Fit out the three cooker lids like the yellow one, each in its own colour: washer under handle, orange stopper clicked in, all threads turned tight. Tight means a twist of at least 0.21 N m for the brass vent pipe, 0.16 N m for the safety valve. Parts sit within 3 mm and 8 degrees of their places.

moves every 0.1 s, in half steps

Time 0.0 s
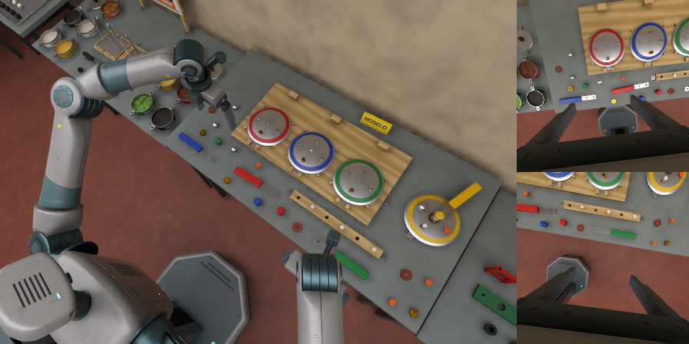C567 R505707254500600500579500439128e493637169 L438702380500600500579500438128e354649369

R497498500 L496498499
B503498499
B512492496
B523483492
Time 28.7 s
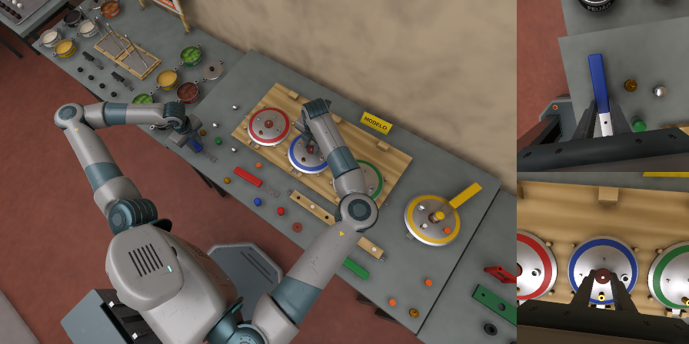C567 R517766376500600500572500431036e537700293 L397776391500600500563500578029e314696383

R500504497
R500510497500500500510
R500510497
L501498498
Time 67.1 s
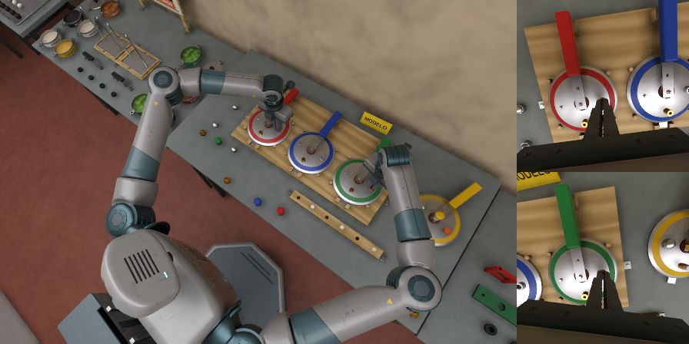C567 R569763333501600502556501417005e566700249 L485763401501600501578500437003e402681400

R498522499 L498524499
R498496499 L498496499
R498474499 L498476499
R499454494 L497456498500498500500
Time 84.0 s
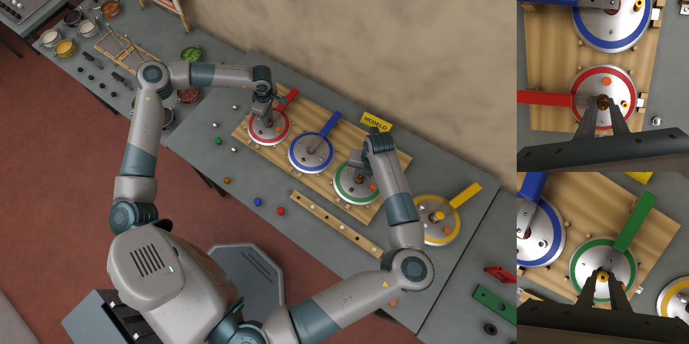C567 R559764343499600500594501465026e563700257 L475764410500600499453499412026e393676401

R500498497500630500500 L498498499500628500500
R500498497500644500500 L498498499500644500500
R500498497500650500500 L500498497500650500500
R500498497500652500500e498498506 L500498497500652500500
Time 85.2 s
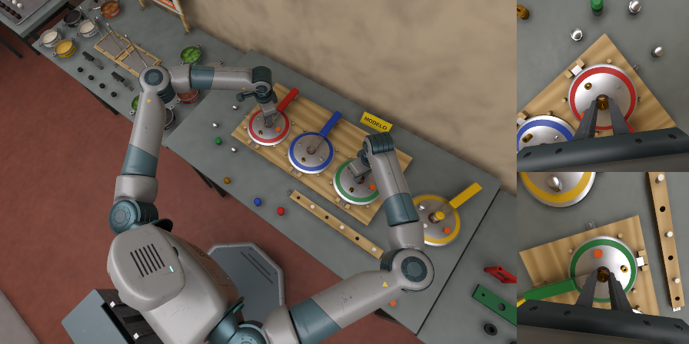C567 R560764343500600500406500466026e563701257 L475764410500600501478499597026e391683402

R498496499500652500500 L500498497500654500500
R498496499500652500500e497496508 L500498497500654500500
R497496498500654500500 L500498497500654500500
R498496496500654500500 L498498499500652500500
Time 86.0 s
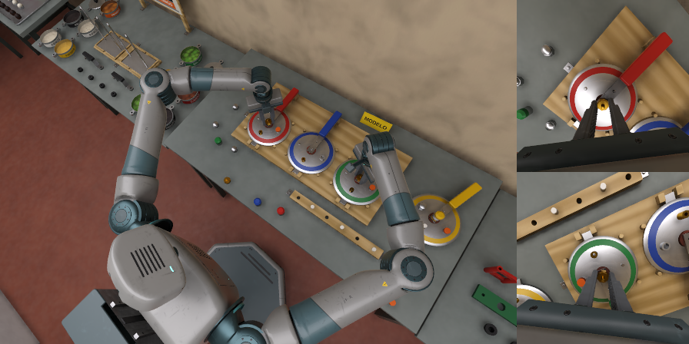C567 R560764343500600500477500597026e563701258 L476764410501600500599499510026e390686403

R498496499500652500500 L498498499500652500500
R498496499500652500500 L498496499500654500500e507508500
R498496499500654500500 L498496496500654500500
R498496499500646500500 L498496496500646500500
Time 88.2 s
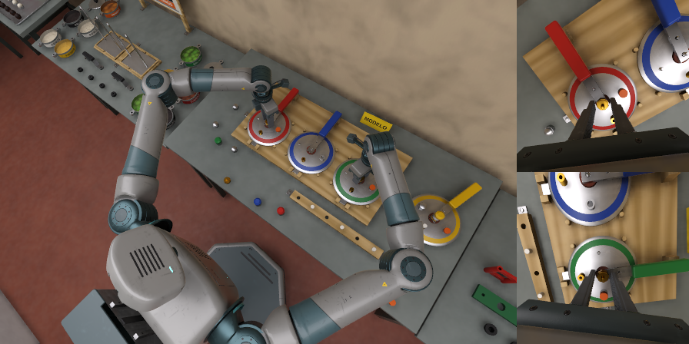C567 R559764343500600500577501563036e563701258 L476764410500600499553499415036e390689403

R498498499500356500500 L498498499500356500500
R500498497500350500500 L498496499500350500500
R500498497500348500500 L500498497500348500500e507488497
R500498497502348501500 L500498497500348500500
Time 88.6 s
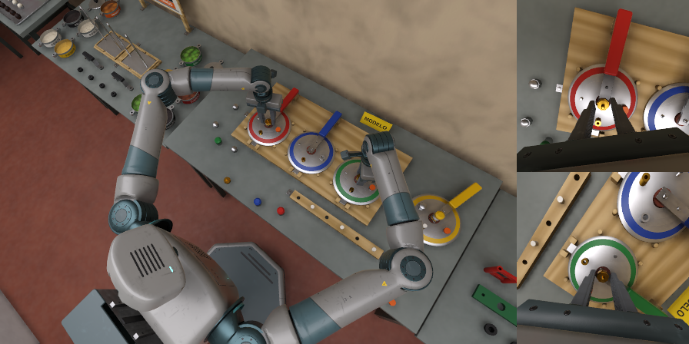C567 R559764343500600499508501600036e562701258 L476764410501600500598499480036e390687403

R500498497502348501500 L500498497500346500500
R500498497502348501500 L500498497500346500500
R498498499500346500500 L498498499500348500500
R498498499500346500500 L498498499500348500500e510488497
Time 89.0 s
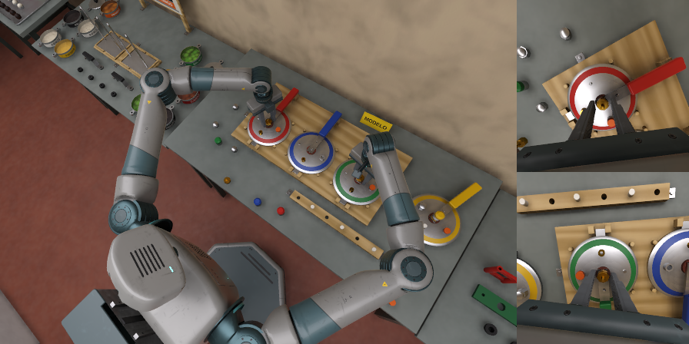C567 R560764343500600500430500572036e563701258 L476764410500600500580500560036e391686403

R498498499500348500500 L498498499500348500500
R500498497500348500500 L498496499500348500500
R500498497502348501500 L500496497500348500500
R500498497502348501500 L500496497500348500500
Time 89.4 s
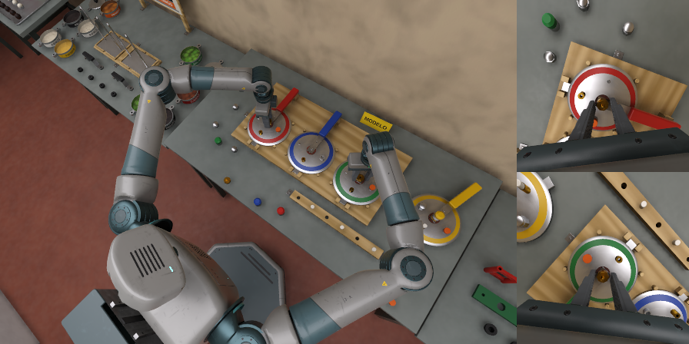C567 R560764343500600499400500495036e563701258 L476764410500600500508500600036e391684402

R498496499502348501500 L500498497500346500500e510490497
R498498499500348500500 L498498496500346500500
R498498499500346500500 L497498498502348501500
R500498497500346500500 L500498497502348501500
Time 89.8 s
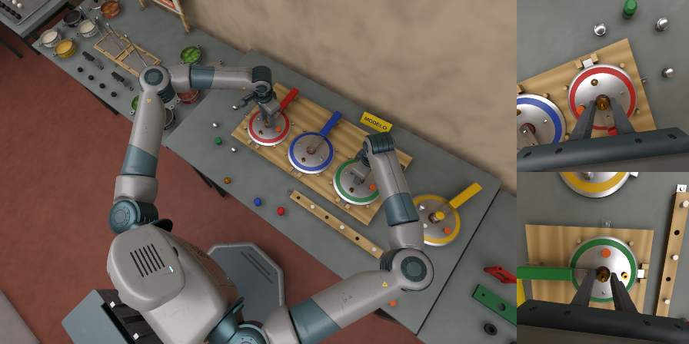C567 R559764343500600500437500422036e563701258 L475764410500600500431500572036e392682402

R500498497500348500500 L500498497502348501500e513484495
R500498497500348500500 L500498497500348500500
R498498499500348500500 L500496497500348500500
R498496499500348500500 L498498499500348500500
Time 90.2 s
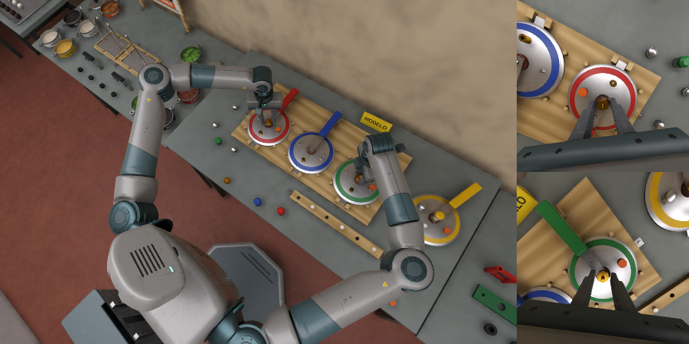C567 R560764343500600500506500400036e563701257 L476764410499600500400499507036e392679402

R498496499500348500500 L498496499500346500500
R500498497500348500500 L498498499502346501500e512482494
R500498497500354500500 L500498497502354501500
R500498497500394500500 L500498497502394501500
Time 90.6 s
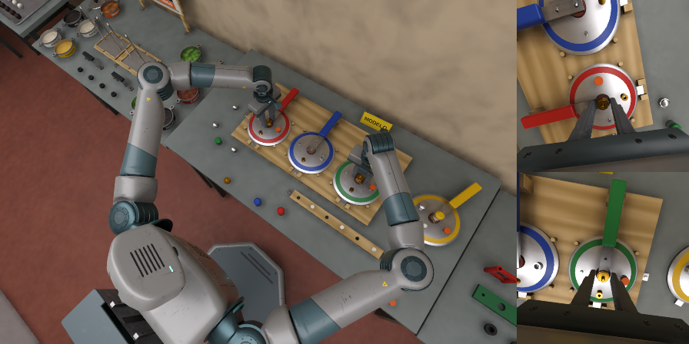C567 R559764343500600500584500446036e563700257 L475764410499600500437499423036e393676401

R500498497500440500500 L500496497500440500500
hold
hold
hold
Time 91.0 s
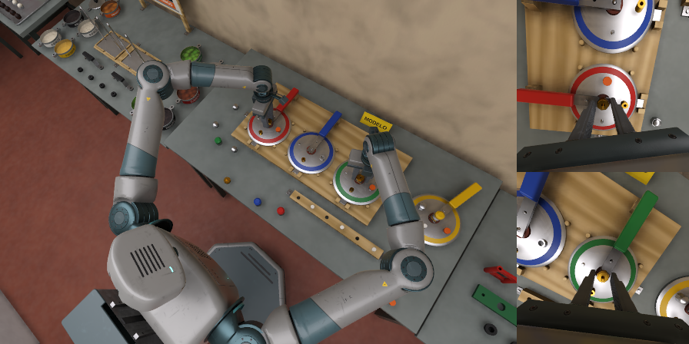C567 R560764343500600500595500470036e563700258 L476764410500600499459499409036e393675401

L500498497
R500498497500500500464 L500498497500500500464
hold
hold
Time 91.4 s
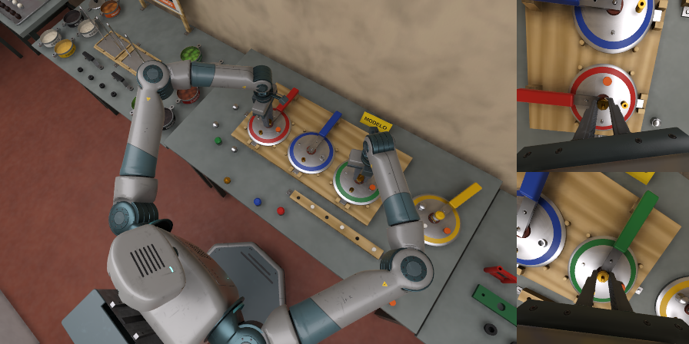C567 R560764343500600500595500470026e563700258 L476764410500600499459499409026e393675401

hold
R498498499500524500500e499496504 L500498497500526500500
R498498499500570500500 L500498497500572500500
R498498499501612498500 L500498497500614500500
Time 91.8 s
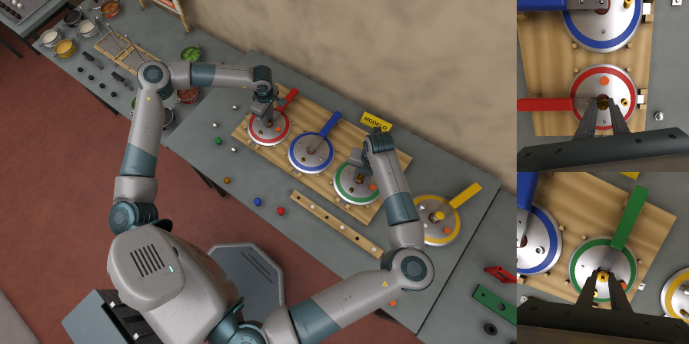C567 R560764343500600500591500459026e563700258 L476764410499600499448499415026e393676401

R498498499501638498500 L498498499500638500500
R498498499500648500500 L498498499500648500500e500516503
R500498497500652500500 L498498499500652500500
R500498497500652500500 L498498499500652500500
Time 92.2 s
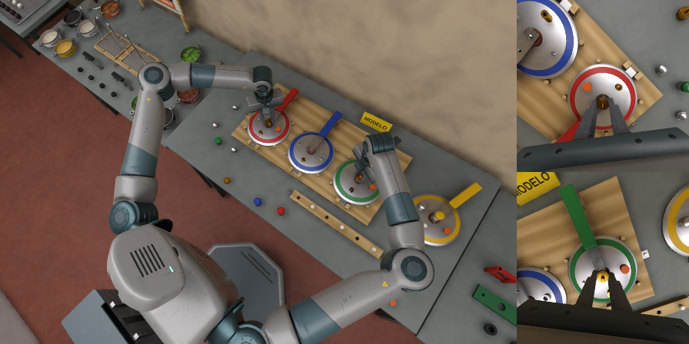C567 R560764343500600500526500403026e563700258 L476764410499600500401499487026e393678401

R500498497501652498500 L498498499500652500500
R500498497500652500500 L498498499500652500500
R500498497500654500500 L498498499500652500500e500516503
R500498497500654500500 L498498499500652500500
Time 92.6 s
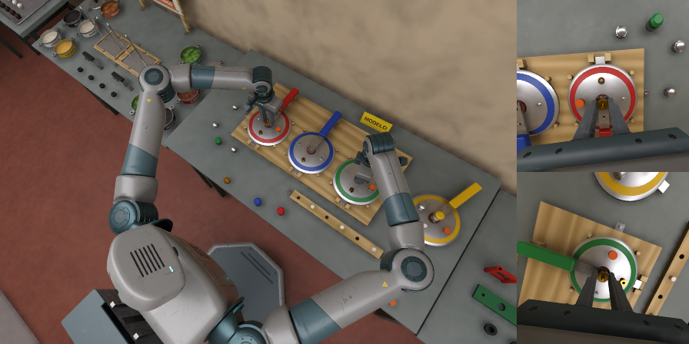C567 R560764343500600500454500411026e563701257 L476764410499600501418499557026e392681402

R500498497500652500500 L500498497500654500500
R500498497500652500500 L500498497500654500500
R498498499500652500500 L500498497500654500500e499514502
R497496498500654500500 L500498497500652500500
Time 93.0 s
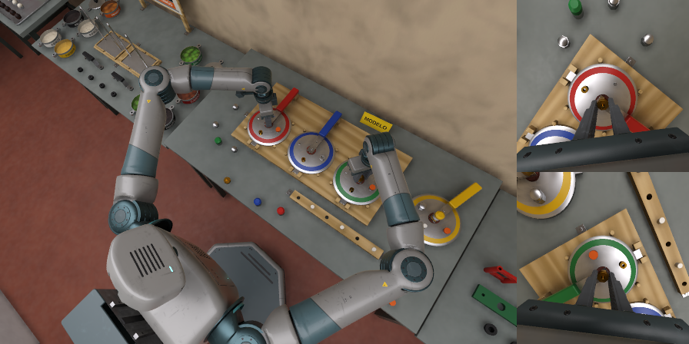C567 R560764343500600500401500486026e563701257 L476764410500600501499499600026e391683402

R497496498500654500500e497496508 L500498497500652500500e504510501
R497496498500652500500 L500498497500652500500
R498496499500652500500 L500498497500652500500
R498496499500652500500 L498498499500652500500
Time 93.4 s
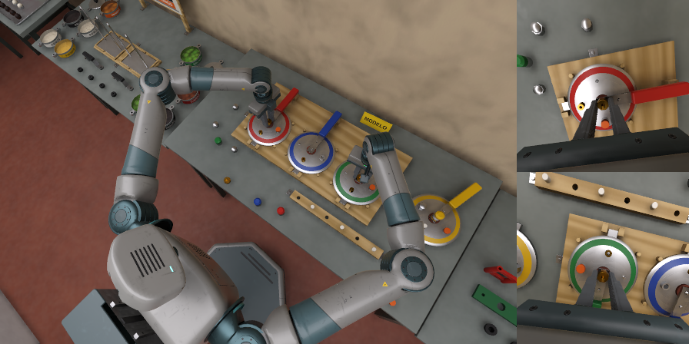C567 R559764343500600500424500565026e563701257 L476764410501600500574499567026e391685403

R500496497500652500500 L498498499500654500500
R500496497500652500500 L498498499500654500500e509514501
R500496497500654500500 L500496497500654500500
R498496499500654500500 L500496497500652500500
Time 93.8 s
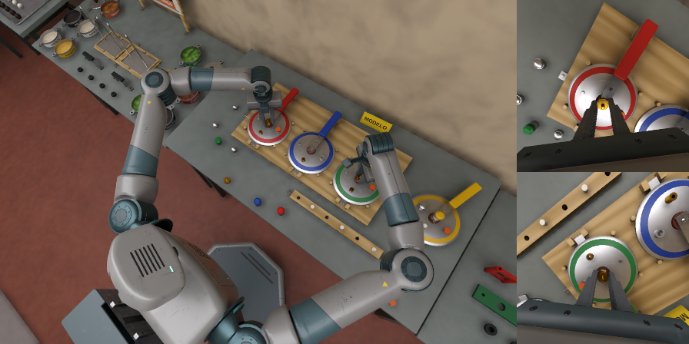C567 R560764343500600500498500600026e563701257 L476764410501600500599499489026e390687403

R497496498500654500500 L498496496500652500500e510506500
R497496498500652500500 L498496496500652500500
R498496496500652500500 L498496496500652500500
R500496497500626500500 L498496496500628500500
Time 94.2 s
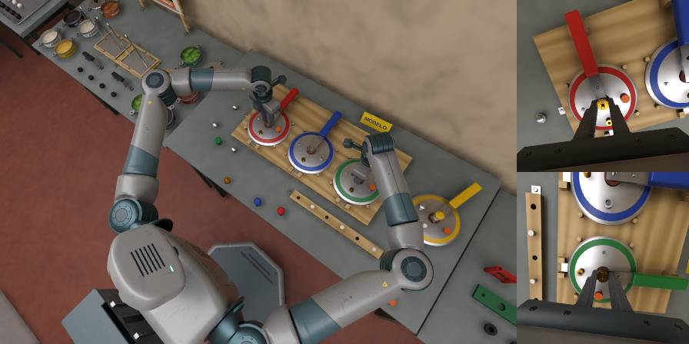C567 R559764343500600500573500568026e563702257 L476764410500600499558499419026e390688403

R500496497500582500500 L498496499500584500500
R498496499500540500500
hold
hold
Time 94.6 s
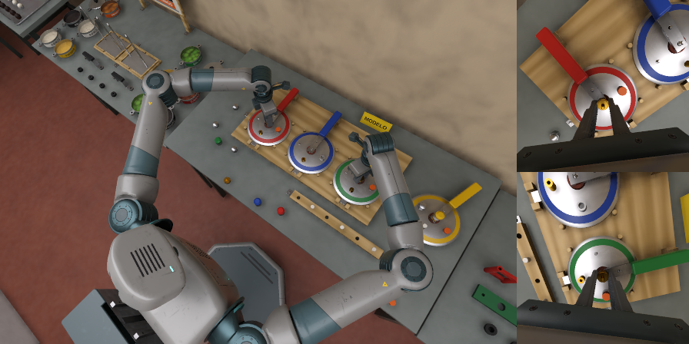C567 R560764343500600500588500547026e563702258 L476764410500600499535499406026e390689403

hold
R500496497500500500510 L500498497500500500510
R500498497500492500500 L500498497500492500500
R500498497500456500500 L500498497500456500500
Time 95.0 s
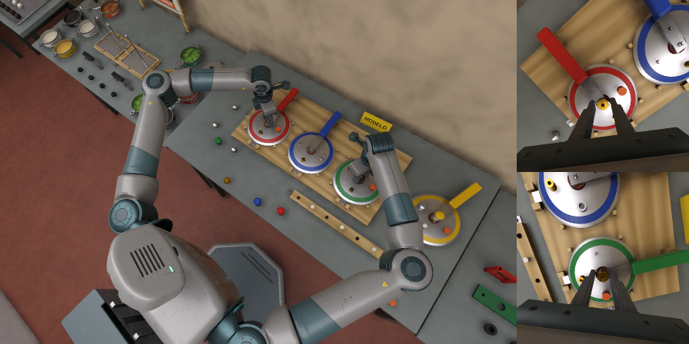C567 R559764343500600500587500549036e563702258 L476764410500600499537499407036e390689403

R498500496500414500500 L500500497500414500500
R500500497500382500500 L500500497500380500500e508494499
R500500497500366500500 L498498499500366500500
R500498497500362500500 L498496499500360500500
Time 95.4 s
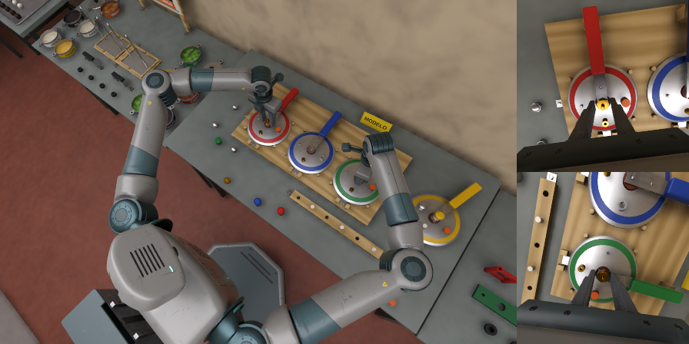C567 R560764343500600500542500591036e563702258 L476764410500600500584499446036e390688403

R498498499500358500500 L498496499500360500500
R498498499500358500500 L500498497500358500500e507488497
R498498499500358500500 L500498497500358500500
R500498497500358500500 L500498497500358500500
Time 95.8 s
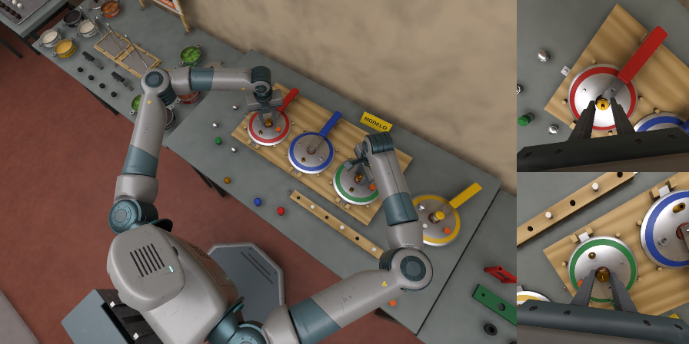C567 R559764343500600500466500594036e562701258 L476764410501600500598499522036e390686403

R500498497500358500500 L500498497500358500500
R500498497500358500500 L498498499500360500500
R500498497500360500500 L498498499500358500500e507490497
R500498497500360500500 L498498499500358500500
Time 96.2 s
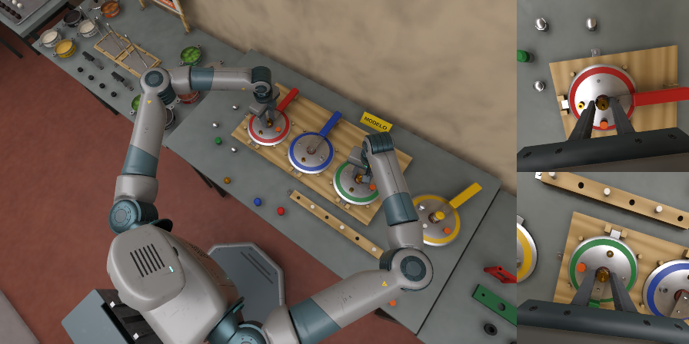C567 R560764343500600499414501551036e563701258 L476764410500600500562500578036e391685403

R500498497500358500500 L500496497500358500500
R498496499500358500500 L498498496500358500500
R498496499500358500500 L500498497500358500500
R498498499500358500500 L498498499500360500500e510488497
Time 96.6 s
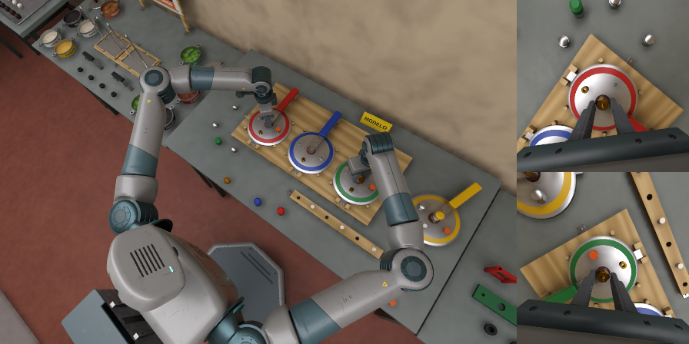C567 R560764343501600500406501466036e563701258 L476764410500600500478500598036e391684403

R498498499500358500500 L498496499500360500500
R500498497500358500500 L500496497502360501500
R498498496499358502500 L500498497502358501500
R500498497499358502500 L500498497502358501500
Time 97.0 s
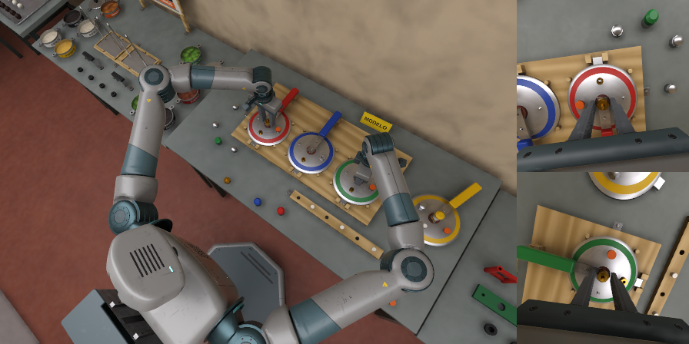C567 R559764343500600500449500414036e563701257 L476764410499600500422499562036e392681402

R500498497500360500500 L498498499500358500500e508488496
R498498499500360500500 L500498497500358500500
R498498499500366500500 L500496497500366500500
R498496499500402500500 L500498497500402500500
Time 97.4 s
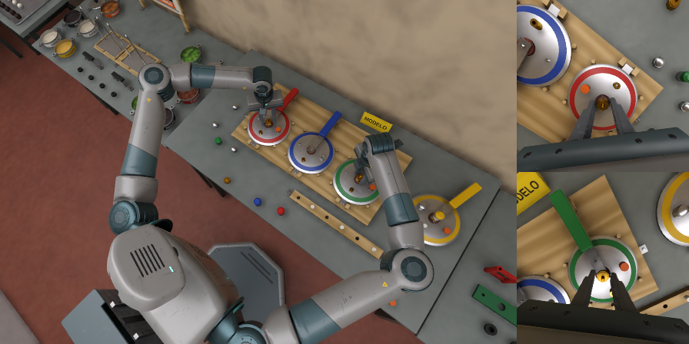C567 R559764343500600500524500403036e563701257 L476764410499600500401499489036e393679402

R500498497500444500500 L498496499500444500500
L497498498
hold
hold
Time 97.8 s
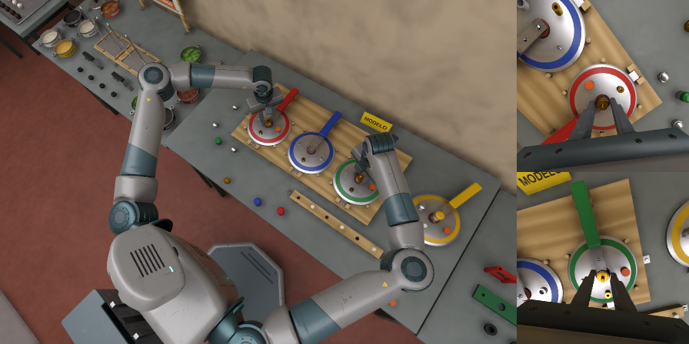C567 R560764343500600500547500412036e563701257 L475764410499600499406499465036e393679401

hold
R498498499500500500464 L500498497500500500464
hold
hold
hold
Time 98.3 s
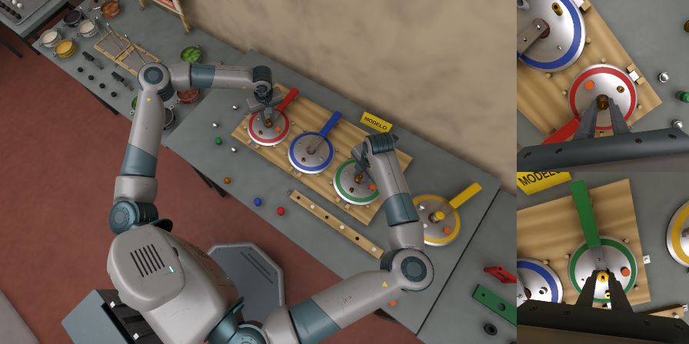C567 R560764343500600500547500412026e563701257 L475764410499600499406499465026e392679401

R498498499500524500500 L500498497500524500500
R498498499500566500500e498496506 L500498497500566500500
R498498499500606500500 L498498499500606500500
R500498497500628500500 L498498499500630500500e503514502
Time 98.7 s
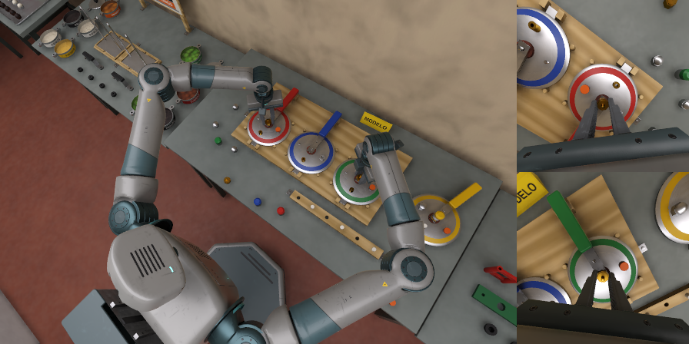C567 R560764343500600500512500401026e563700257 L475764410499600500400499501026e392680402

R500498497500636500500 L498498499501638498500
R500498497500640500500 L498498499501640498500
R500498497500642500500 L498498499500642500500
R500498497500642500500 L501498498500642500500e502512501
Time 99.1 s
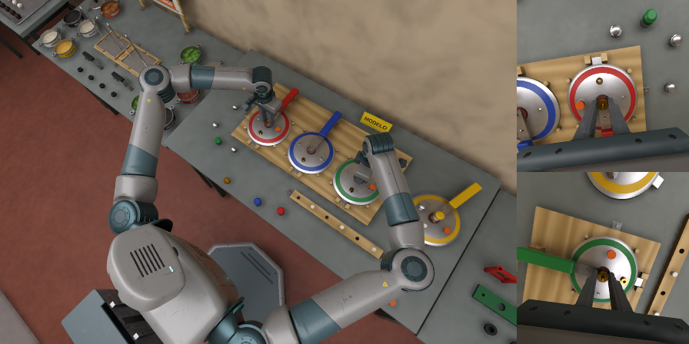C567 R560764343500600500439500420026e563700257 L475764410499600500429499571026e392682402

R500498497500642500500 L501498498500642500500
R500496497500642500500 L501498498500642500500
R500496497500642500500 L501498498500642500500
R498496499500642500500 L500498497500642500500
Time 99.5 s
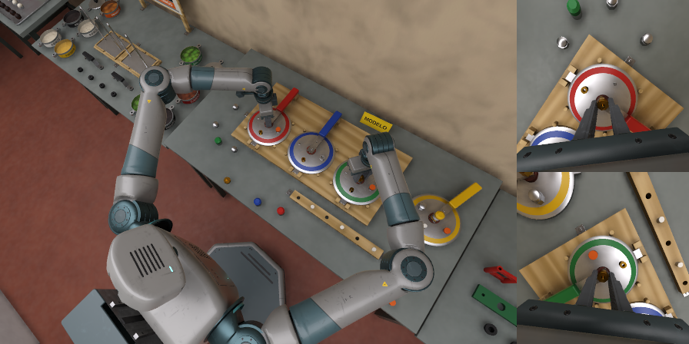C567 R560764343500600500401500487026e563701257 L476764410500600501500499600026e391684402

R498496499500642500500 L500498497500642500500e502512501
R497496498500642500500 L500498497498642499500
R497496498500642500500 L500498497498642499500
R497496498500642500500 L500498497500642500500
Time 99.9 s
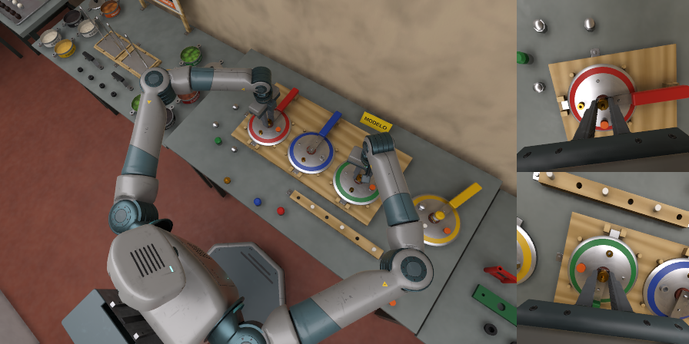C567 R559764343500600500421500561026e563701257 L476764410500600501571499570026e391685403

R498496499500640500500 L500498497500642500500e504512501
R500496497500640500500 L498498496500642500500
R500496497500642500500 L498498496500642500500
R500496497500642500500e498498506 L498498496500642500500e504510501
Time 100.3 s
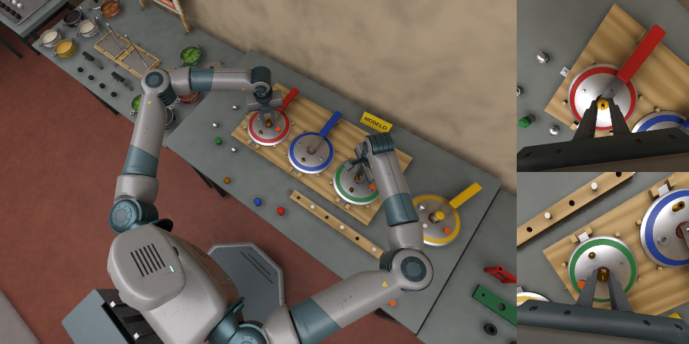C567 R560764343500600500486500599026e563702257 L476764410501600500600499500026e390687403

R500496497500642500500 L498498496500642500500
R498496496500642500500 L500496497500642500500
R498496496500642500500 L498496499500642500500
R497496498500642500500 L498496499500642500500
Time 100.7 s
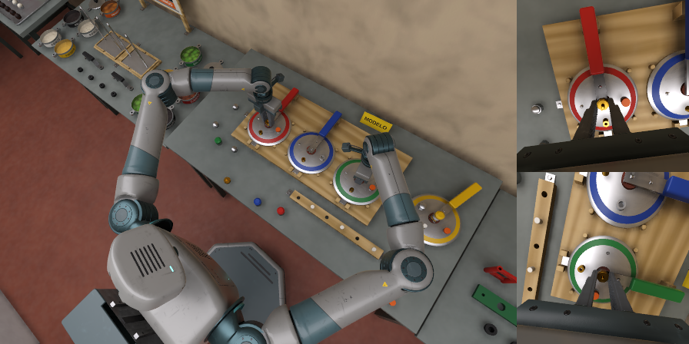C567 R560764343500600500560500580026e563701257 L476764410501600500570499429026e390689403

R498496499500618500500 L498496499500618500500e510506500
R498496499500576500500 L498496499500576500500
hold
hold
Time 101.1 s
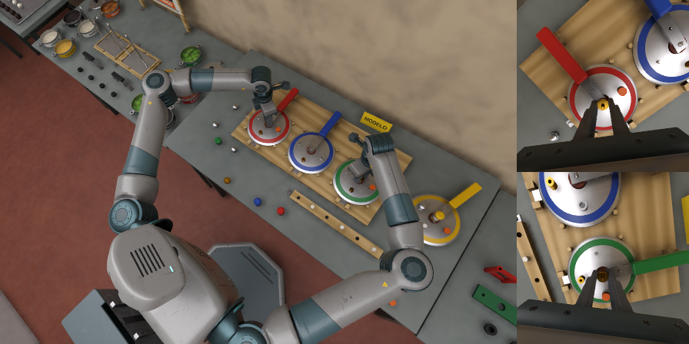C567 R560764343500600500588500548026e563702257 L476764410500600499535499406026e390689403

R498496499500504500500 L500496497500504500500
hold
hold
R500496497500500500510 L500496497500500500510
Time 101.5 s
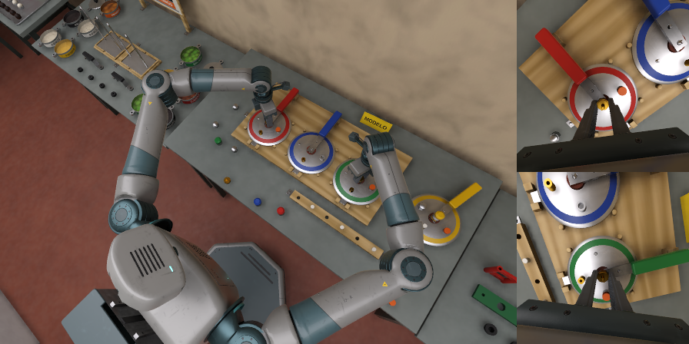C567 R559764343500600500588500547026e563702257 L476764410500600499534499406026e390689403

hold
R498498496 L497498498
hold
R500500497500492500500 L498502499500494500500
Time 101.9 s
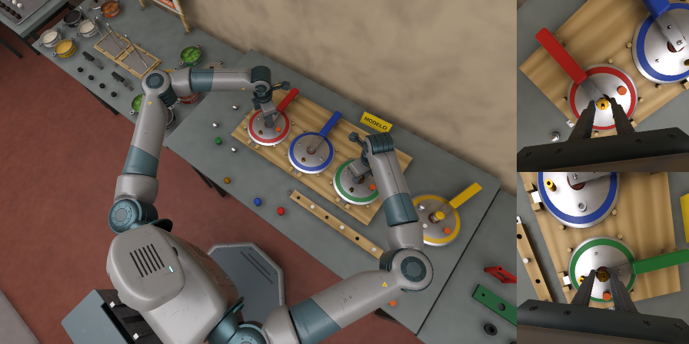C567 R559764343500600500588500547036e563702258 L475764410500600499534499406036e390689403

R500500497500456500500 L500500497500456500500
R500500497500414500500 L500498497500414500500
R500498497500382500500 L500498497500380500500
R498498499500366500500 L498498499500366500500e508494499
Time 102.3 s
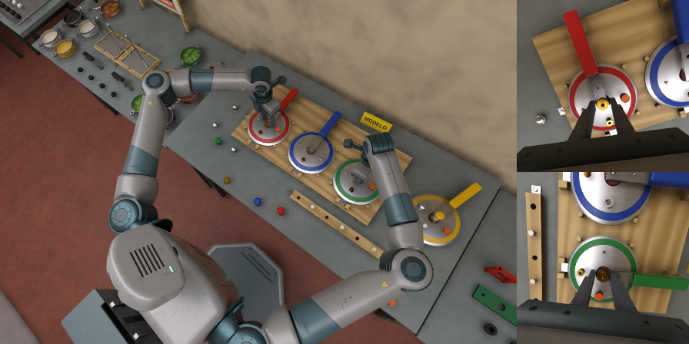C567 R559764343500600500566500575036e563702258 L476764410501600499565499424036e390689403

R498498499500360500500 L498498499500362500500
R498498499500358500500 L500496497500360500500
R500498497500358500500 L500496497500358500500
R500498497500358500500 L500498497500358500500e511492498
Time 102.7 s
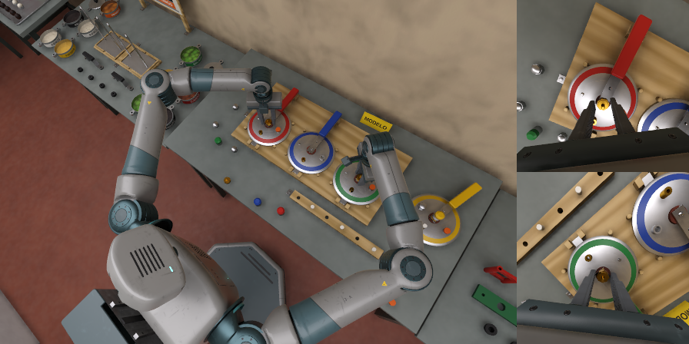C567 R559764343500600499485501599036e562701258 L476764410501600500600499501036e390688403

R500498497500358500500 L500498497500358500500
R500498497500360500500 L500498497500358500500
R498498499502360501500 L500498497500358500500
R498498499502360501500 L498498499500358500500e510490497
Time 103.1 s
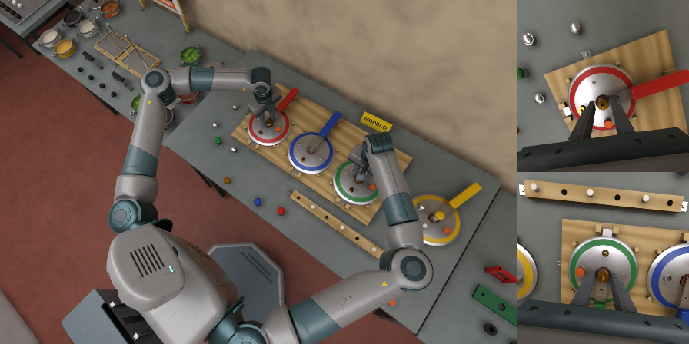C567 R559764343500600499426501567036e563701258 L476764410500600500577500564036e391686403

R500496497500358500500 L498498499500358500500
R500496497500358500500 L498496499500358500500
R500496497500358500500 L500496497500358500500
R498498499500358500500 L498498499500360500500e510488497
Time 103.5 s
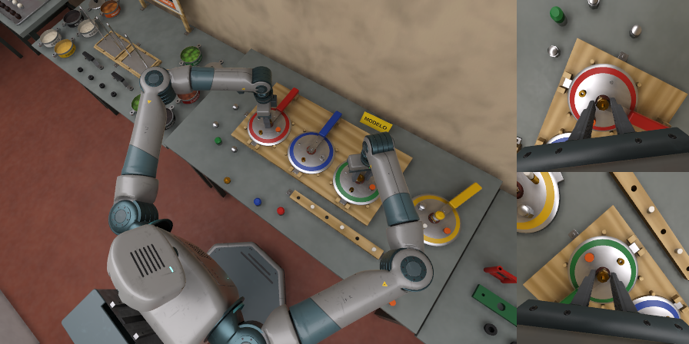C567 R560764343500600500401500485036e563701258 L476764410500600500499500600036e391684403

R498498499500358500500 L498498499500360500500
R500498497500358500500 L500498497502360501500
R500498497500358500500 L500498497502358501500
R500498497500358500500 L500498497502358501500
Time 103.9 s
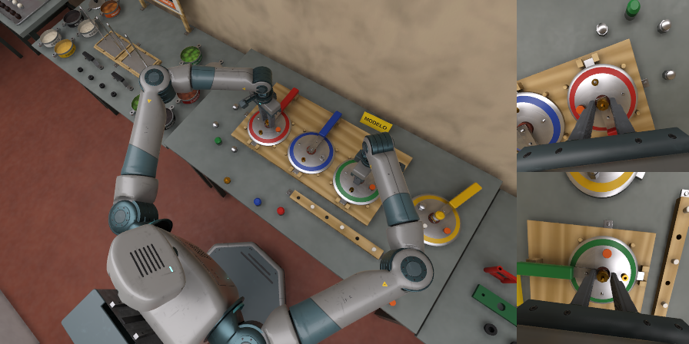C567 R560764343500600500433500426036e563701257 L475764410499600500436499577036e392682402

R498498499500358500500 L500496497501358498500
R498498499500358500500 L498498499501358498500e510488497
R497498498500360500500 L498498499500358500500
R498498496500366500500 L500498497500366500500
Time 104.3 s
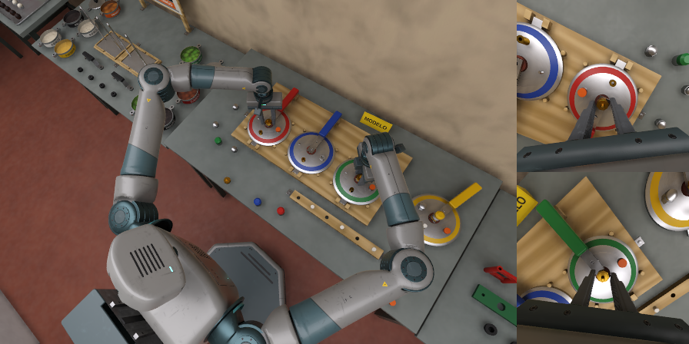C567 R559764343500600500515500401036e563701257 L475764410500600500400500499036e392680402

R500498497500402500500 L500498497500402500500
hold
R498498499500478500500 L498496499500478500500
hold
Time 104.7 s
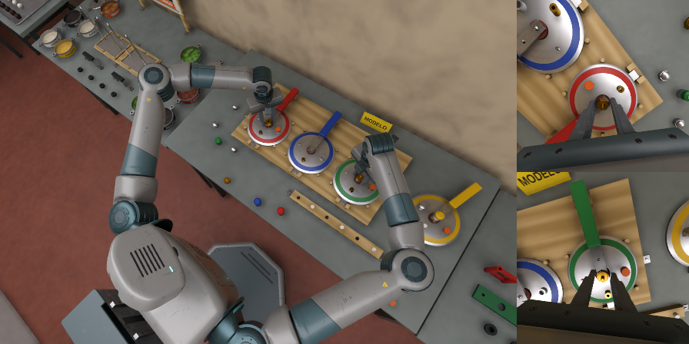C567 R559764343500600500546500411036e563701257 L476764410500600500406500467036e392679402

hold
R500498497
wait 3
L498500496
hold
hold
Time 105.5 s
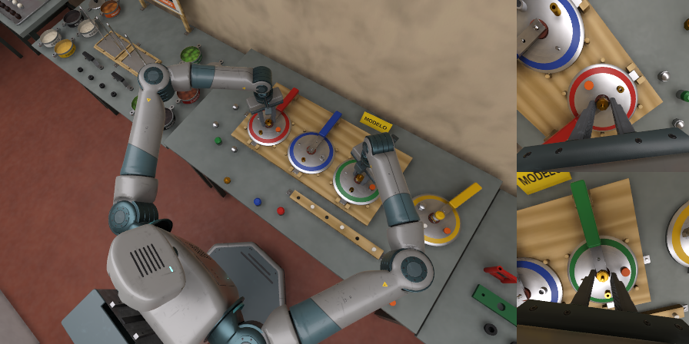C567 R559764343500600500547500412036e563701257 L475764410500600500406499466036e392679402

L498498499
hold
hold
R498498499500500500464 L500498497500500500464
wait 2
